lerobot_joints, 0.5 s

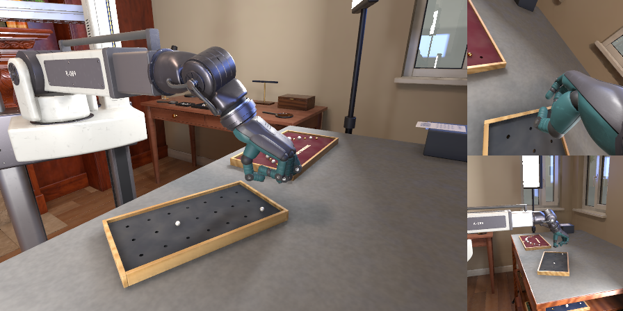R joints -19 91 88 18 -61 -31, 642 276 48, -4 -2 -100, 69 72 -4, 5, tips 18 30 104, 18 65 105, 7 36 87, -8 32 79, -18 32 70. Torso joints 601. Camera 998 -50 282, -77 53 -34, 57 82 -2
{"j1.pos": -19.3, "j2.pos": 91.1, "j3.pos": 88.2, "j4.pos": 18.3, "j5.pos": -61.3, "j6.pos": -31.3, "grip.pos": 6, "thumb_x.pos": 17.8, "thumb_y.pos": 30.2, "thumb_z.pos": 103.7, "index_x.pos": 17.9, "index_y.pos": 65.3, "index_z.pos": 104.6, "middle_x.pos": 6.6, "middle_y.pos": 36.2, "middle_z.pos": 86.6, "ring_x.pos": -8.5, "ring_y.pos": 31.5, "ring_z.pos": 78.6, "little_x.pos": -18.0, "little_y.pos": 32.2, "little_z.pos": 70.2, "t1.pos": 601.2}

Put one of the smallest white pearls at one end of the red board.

{"j1.pos": -17.3, "j2.pos": 89.5, "j3.pos": 85.7, "j4.pos": 12.2, "j5.pos": -57.5, "j6.pos": -22.0, "grip.pos": 6, "thumb_x.pos": 17.8, "thumb_y.pos": 29.7, "thumb_z.pos": 104.2, "index_x.pos": 17.8, "index_y.pos": 64.8, "index_z.pos": 104.8, "middle_x.pos": 6.5, "middle_y.pos": 36.4, "middle_z.pos": 86.1, "ring_x.pos": -8.6, "ring_y.pos": 31.3, "ring_z.pos": 77.2, "little_x.pos": -17.8, "little_y.pos": 32.2, "little_z.pos": 71.0, "t1.pos": 601.2}
